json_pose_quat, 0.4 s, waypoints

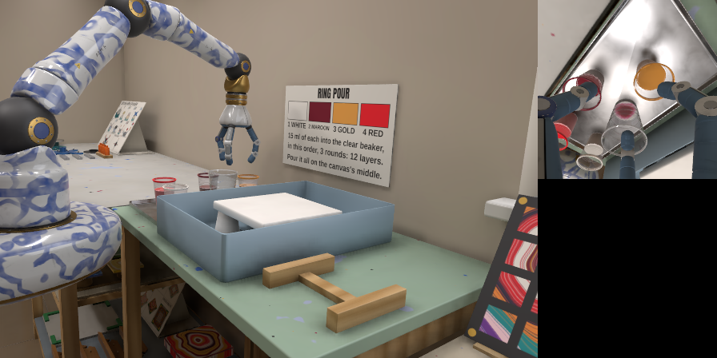R 583 157 130, -2 0 -100, 25 -97 -1, 78, tips 0 -47 146, 41 24 146, -41 24 146. Base. Camera 5 -863 290, 56 81 -18, 83 -56 4
{"arm": {"position": [0.583, 0.157, 0.130], "rotation": [0.002, -0.992, -0.127, 0.008], "gripper": 0.078, "thumb": [0.000, -0.047, 0.146], "index": [0.041, 0.024, 0.146], "middle": [-0.041, 0.024, 0.146]}, "base": [0.000, 0.000, 0.000]}

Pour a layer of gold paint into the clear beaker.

{"arm": {"position": [0.616, 0.133, 0.102], "rotation": [0.004, -0.980, -0.197, 0.006], "gripper": 0.079, "index": [0.041, 0.024, 0.147]}, "base": [0.000, 0.000, 0.001]}
